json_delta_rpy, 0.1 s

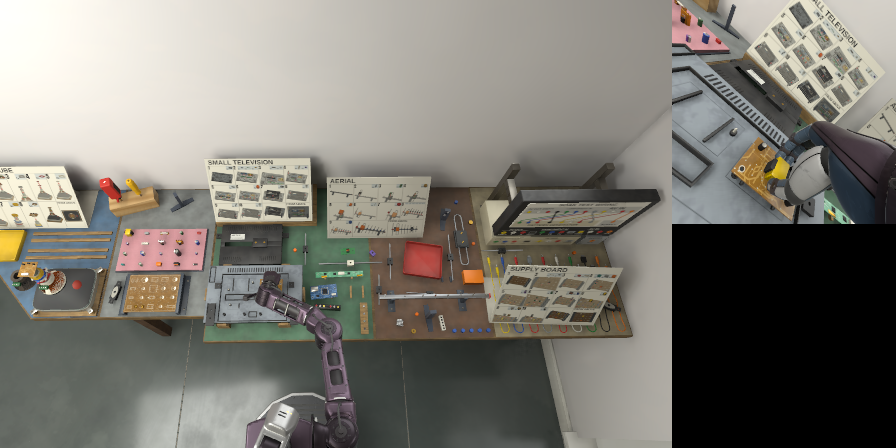R 609 94 866, 0 0 -100, 100 -1 0, 21, tips 12 23 104, 19 56 105, 5 57 105, -9 36 47, -18 35 43. Base. Camera 94 -134 2472, 43 -2 -90, -2 -100 1

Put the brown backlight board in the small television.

{"arm": {"position": {"x": -0.3, "y": 0.7, "z": -0.6}, "grip": 0.08}}
